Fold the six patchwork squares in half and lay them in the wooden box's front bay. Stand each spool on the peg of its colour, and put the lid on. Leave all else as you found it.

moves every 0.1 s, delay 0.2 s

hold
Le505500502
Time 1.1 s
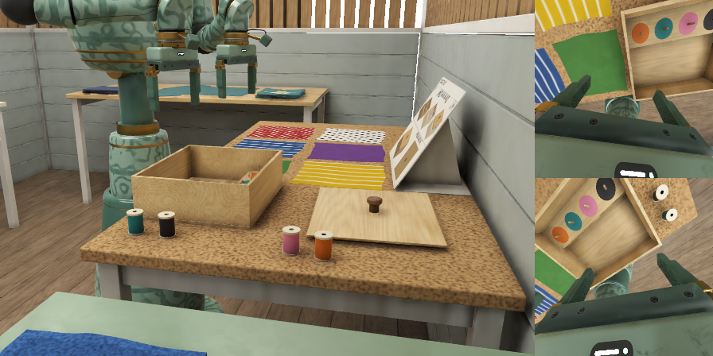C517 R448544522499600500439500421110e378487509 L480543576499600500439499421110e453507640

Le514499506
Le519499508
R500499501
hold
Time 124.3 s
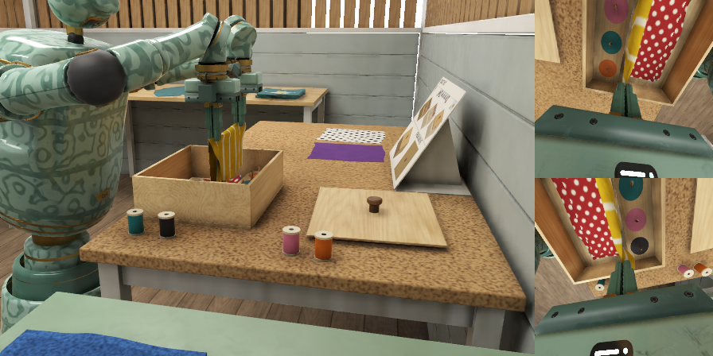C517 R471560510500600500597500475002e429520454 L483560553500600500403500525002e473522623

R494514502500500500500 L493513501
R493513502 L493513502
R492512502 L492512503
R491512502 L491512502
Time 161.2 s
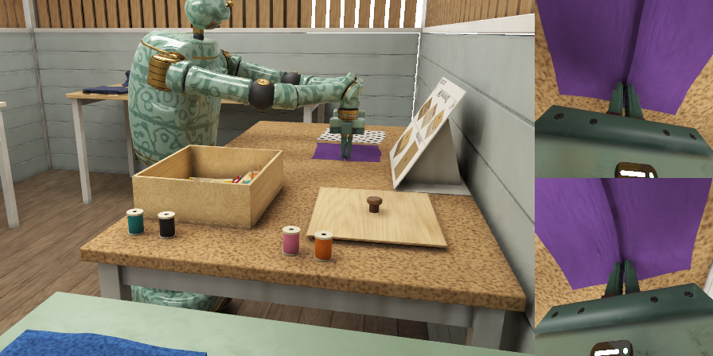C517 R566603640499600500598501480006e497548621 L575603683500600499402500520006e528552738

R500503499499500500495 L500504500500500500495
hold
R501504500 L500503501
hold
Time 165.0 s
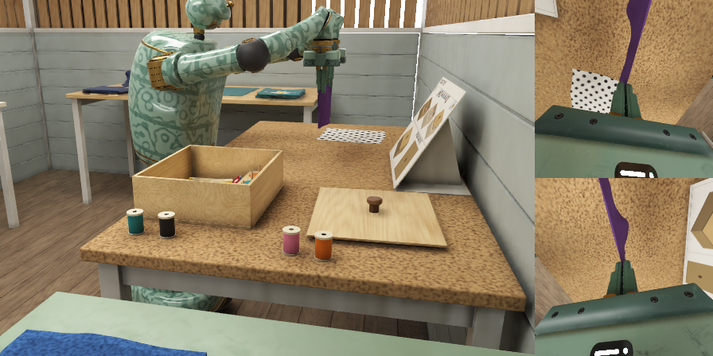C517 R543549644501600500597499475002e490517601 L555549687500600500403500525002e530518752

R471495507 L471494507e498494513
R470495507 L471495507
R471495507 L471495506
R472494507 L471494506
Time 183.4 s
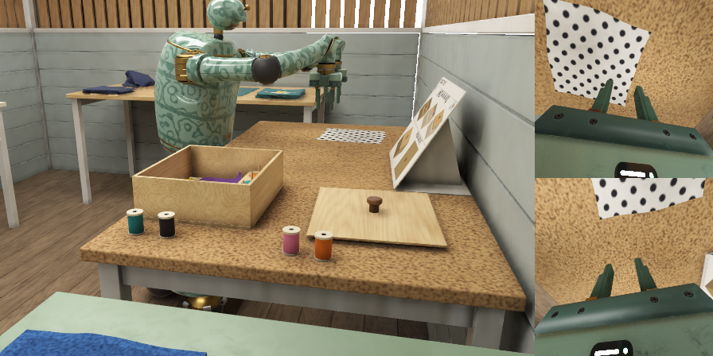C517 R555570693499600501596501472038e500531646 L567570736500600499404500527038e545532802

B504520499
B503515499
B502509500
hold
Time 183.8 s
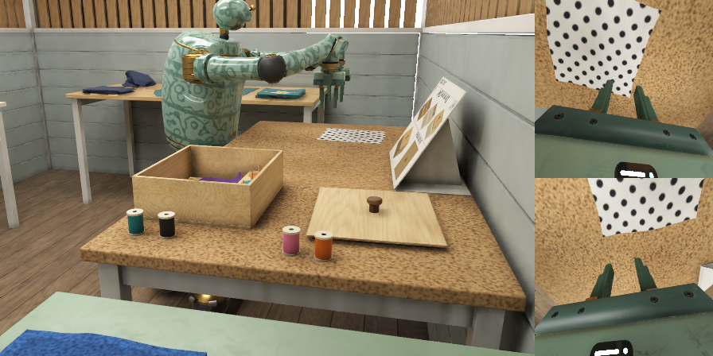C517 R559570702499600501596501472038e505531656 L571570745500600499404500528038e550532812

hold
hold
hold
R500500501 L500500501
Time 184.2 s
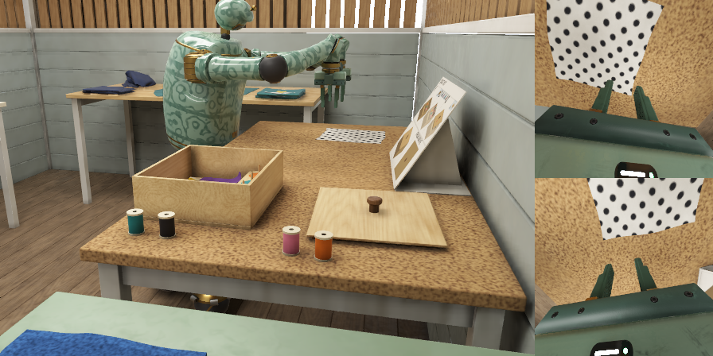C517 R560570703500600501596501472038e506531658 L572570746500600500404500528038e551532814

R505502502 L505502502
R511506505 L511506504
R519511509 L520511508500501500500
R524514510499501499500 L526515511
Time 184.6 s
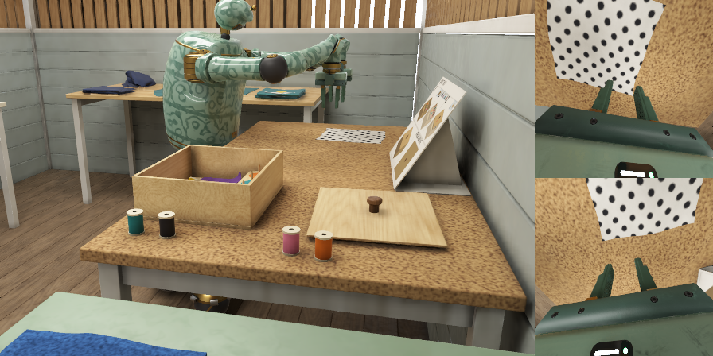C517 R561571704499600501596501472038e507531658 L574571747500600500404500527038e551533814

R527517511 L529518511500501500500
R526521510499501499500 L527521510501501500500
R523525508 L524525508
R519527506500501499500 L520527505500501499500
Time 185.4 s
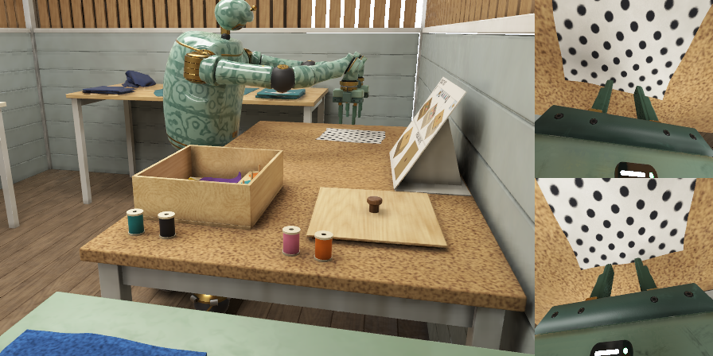C517 R579589710499600500595501470038e514541678 L592589752499600500405499530038e550544810

R502505501 L501505500
L500501500
hold
hold
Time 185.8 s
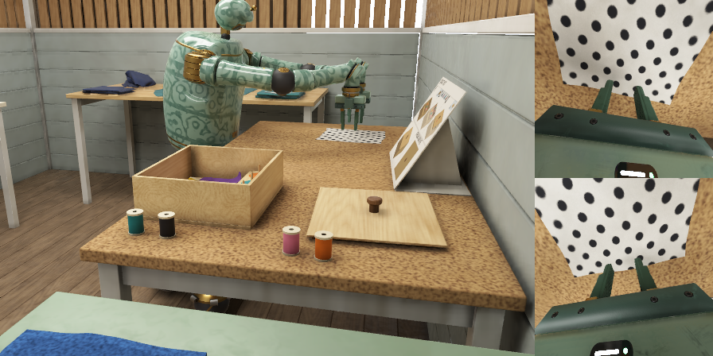C517 R581593710499600500595501470038e515544681 L594593752500600500405500530038e549548809

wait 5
R500502501 L499502501
R500505501 L500506501
R500510501 L500510501
R500513501500501500500 L500513501500501500500
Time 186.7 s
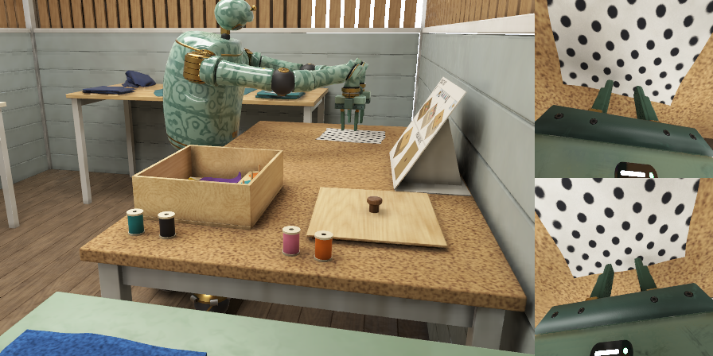C517 R581594710500600500595500470038e515544681 L594594752500600500405500530038e549548809

R500513501 L500513501
R499512502 L500511501
R499508501 L500508501
R499505500 L500506501
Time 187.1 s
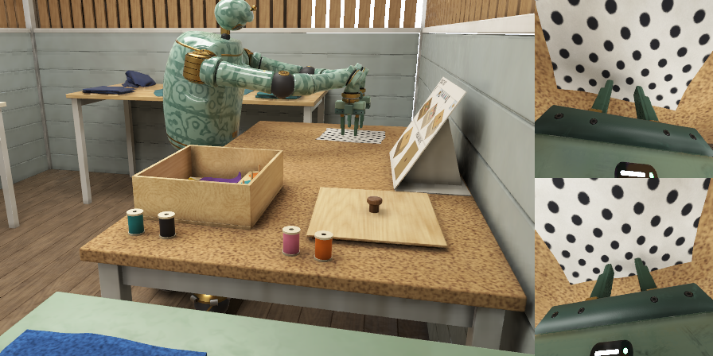C517 R581599710499600500595501469038e515546682 L595599753500600500405500531038e549551809

R500502500
hold
hold
hold
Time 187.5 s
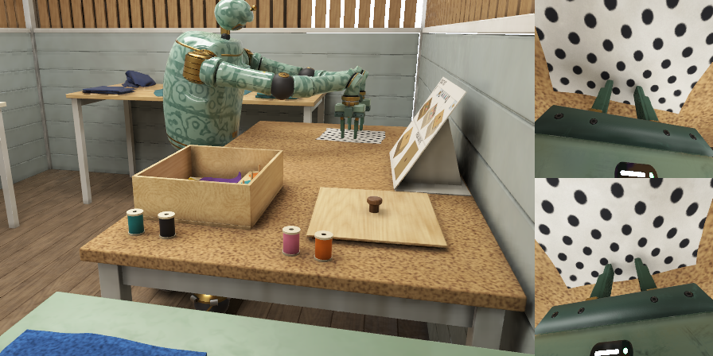C517 R581602711500600500595501469038e515548682 L595602753500600500405500531038e548552809

R499500500 L499500500
R499502500 L499502500
R499503500 L499503500
R500503500 L500503500
R500503500 L500503500
R499503500 L499503500
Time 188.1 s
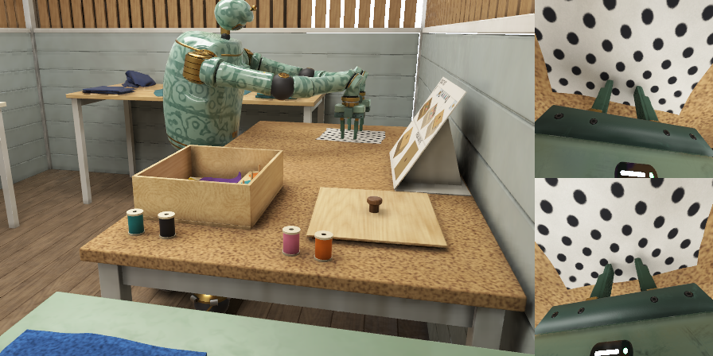C517 R581602711500600500595500469038e515548682 L595602753500600500405500531038e548553809

R499503500 L499504500
R500504500
L499503500
hold
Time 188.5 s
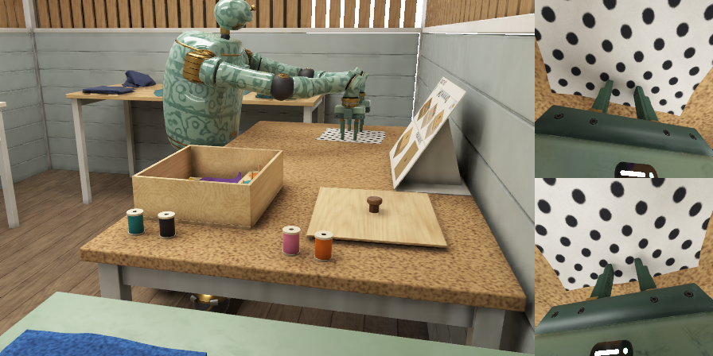C517 R581603711500600500595500469037e514549683 L595603753500600500405500531038e548553809

R499503500
hold
hold
hold
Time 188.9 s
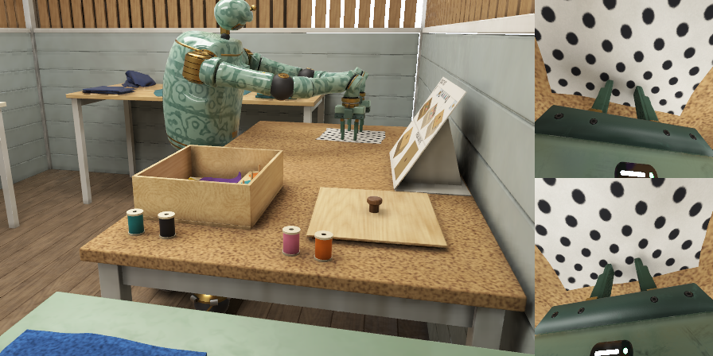C517 R581603711499600500595501469037e515549683 L595603753500600500405500531038e548553809

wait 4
R500503500500500501495 L499503500500500500495
hold
hold
R499503500 L500504500
R499503500500500500494 L500503500500500500494
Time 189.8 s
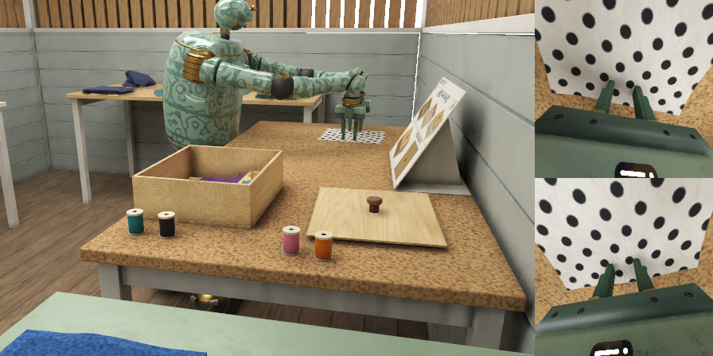C517 R581603711499600500595501469033e515548684 L594603753500600500405500531033e548553809

hold
hold
R500504500 L500504500
R500504500500500500494 L500504500500500500493
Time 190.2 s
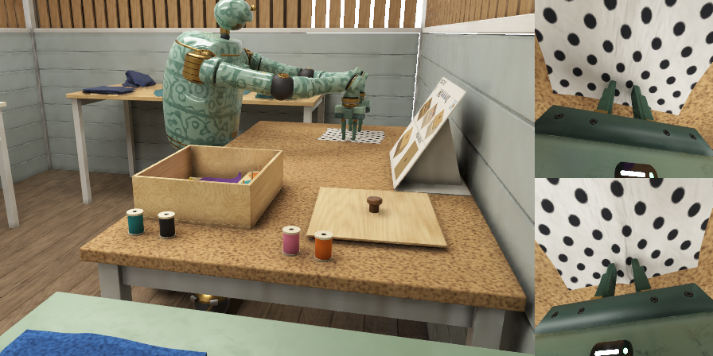C517 R581603711499600500595501469027e515549683 L594603753500600500405500531028e548553809

hold
hold
R500503500
R500503500499500500493 L501503500500499500494
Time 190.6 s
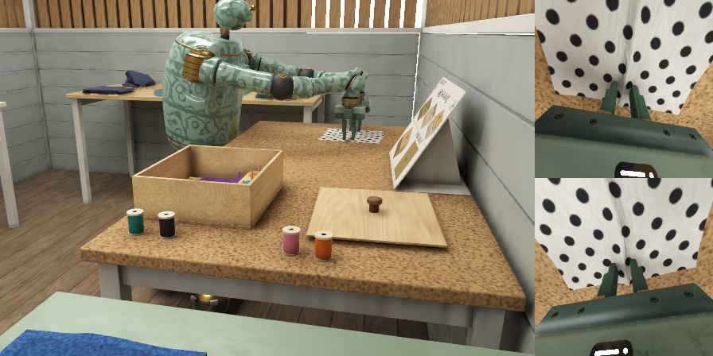C517 R581603711499600501595501469022e515549683 L594603753500600500405500532022e548553809

hold
L500504500500500500500
hold
R501504499500501500495 L500503500500500500494
hold
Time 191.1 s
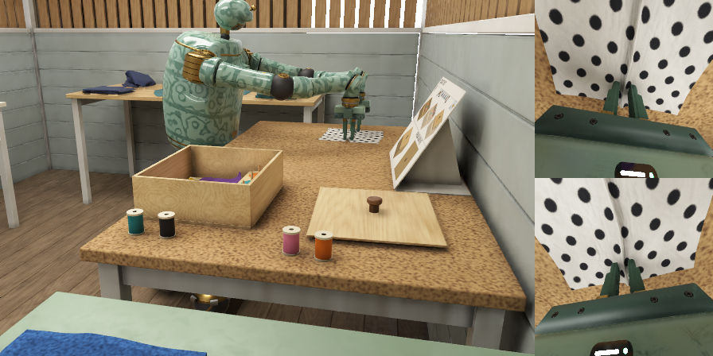C517 R581603711499600500595501469016e515549683 L594603753500600500405500531016e548553809

L500504500
R500503499500500500500
R500503499500500500496 L500504500500500500496
hold
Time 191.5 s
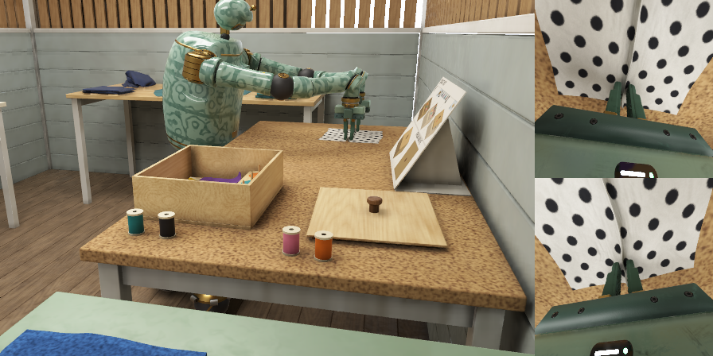C517 R581603711499600500595501469012e515549683 L594603753500600500405500531011e548553809

R501504499
hold
R501504499500500500495 L501504500500500500495
hold
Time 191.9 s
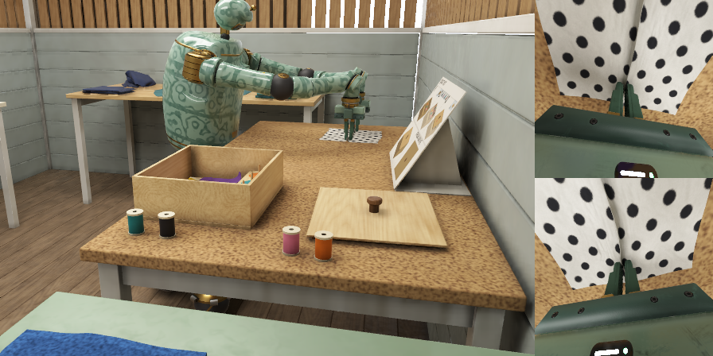C517 R581603711499600501595501469006e515549683 L594603753500600500405500531005e548553809

R500503500
hold
R500504500
L500503500
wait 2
L501504500
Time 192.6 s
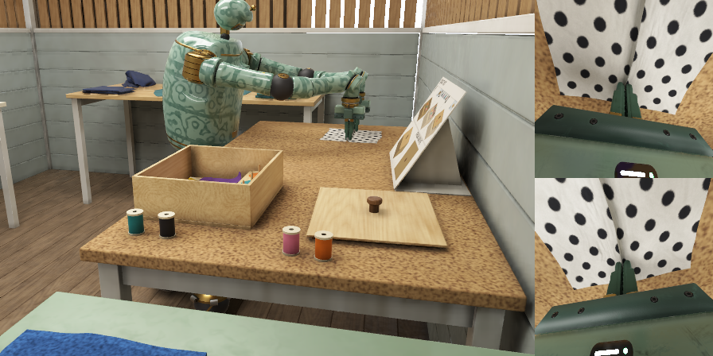C517 R581603711499600501595501469002e515549683 L594603753500600500405500532002e548553809

hold
hold
R500502499 L500502500
R500500499 L500500500
R500497500 L501497500
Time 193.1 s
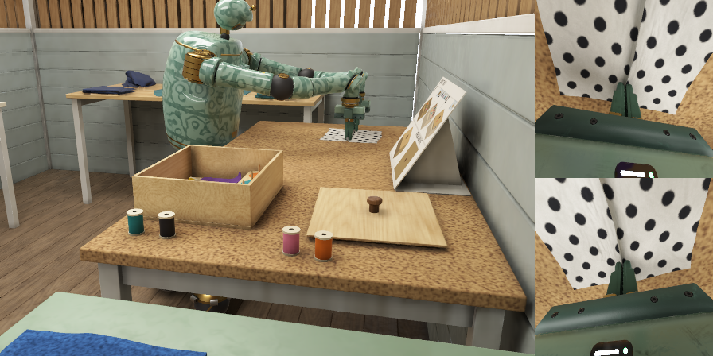C517 R581603711499600501595501469002e515549683 L594603753500600500405500532002e548553809

R500492500 L500492500
R500482500 L499482500
R499474499499500500500 L499474501
R499470500 L500471501
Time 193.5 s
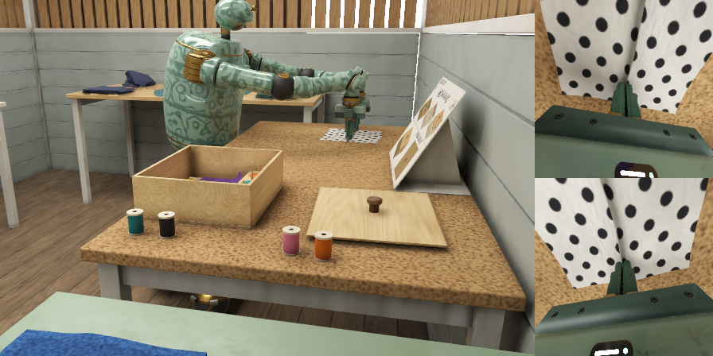C517 R581602711499600501595501469002e515548683 L595602753500600500405500531002e549552809

R500471500 L500471500
R500471500 L500471500
R499471499 L499471500
R499470499500500499500 L499471500500499500500
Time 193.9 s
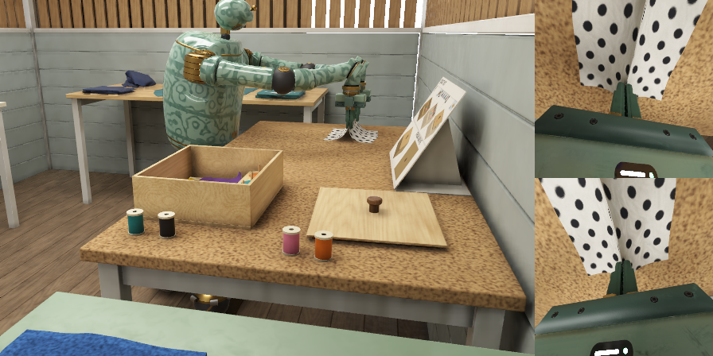C517 R581590711499600500595501469002e515542682 L595590753500600500405500531002e550546809

R499471499 L499471500
R497471499 L497471499
R494472498 L494472498
R491473496499499500500 L489473497501499500500
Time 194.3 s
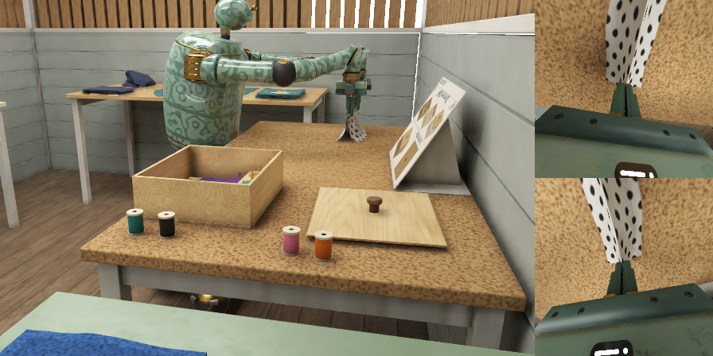C517 R581578710500600500595500469002e516536681 L595578753500600499405500531002e551539809

R489475495 L486474496500498500500
R487475495500498501500 L485475495500498501500
R486476495500498501500 L484476495500498501500
R485477494500498501500 L483476495500498500500
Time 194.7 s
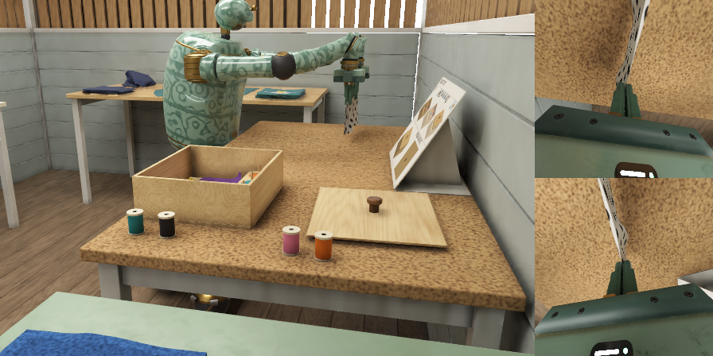C517 R578567709500600499595499470002e515529678 L591567752501600500404501529002e551531810

R484478495500498500500 L482477495500498500500
R482479497500498500500 L480478496500498501500
R480481497500498501500 L478480498
R478482499 L476483500500499500500
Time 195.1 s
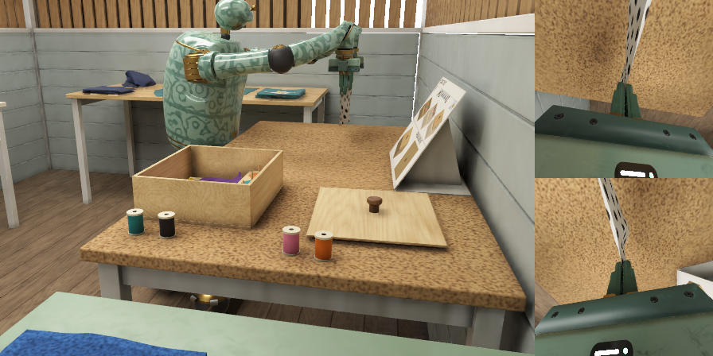C517 R572557707500600499596499473002e513523672 L584558750500600500404500526002e550524811

R476485502 L474485501
R474488504 L473488503
R473490504 L472490505
R472493506 L472492506
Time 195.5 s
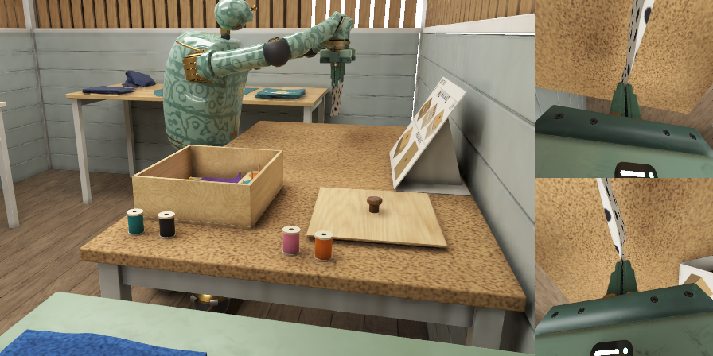C517 R563550707500600499597500474002e509517666 L575550749501600500403501525002e549517814

R471494507 L471494507e498495512
R471495507 L471494506
R472495507 L472495506
R471495507 L472494506
